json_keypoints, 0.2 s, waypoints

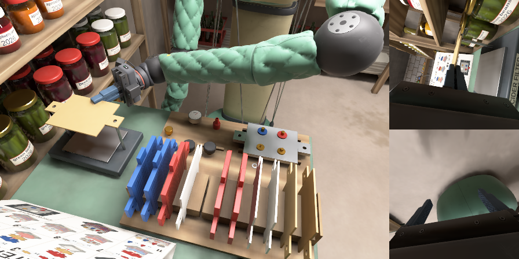R 267 -297 198, -36 34 -87, -87 -46 18, 110. L 731 -281 981, 92 -40 0, 0 0 -100, 3. Base. Camera 1115 158 1441, -62 -25 -74, -37 93 -1
{"right": {"points": [310.0, -337.7, 302.2, 323.9, -267.1, 186.3, 210.5, -326.3, 209.5]}, "left": {"points": [620.6, -233.1, 980.9, 730.6, -281.0, 969.3, 730.6, -281.1, 992.0]}, "base": [0.0, 0.0, 0.000]}

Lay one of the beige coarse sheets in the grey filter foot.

{"right": {"points": [310.0, -337.7, 302.2, 323.9, -267.1, 186.2, 210.5, -326.4, 209.5]}, "left": {"points": [620.2, -232.8, 975.2, 730.1, -280.7, 964.9, 730.2, -280.8, 984.9]}}
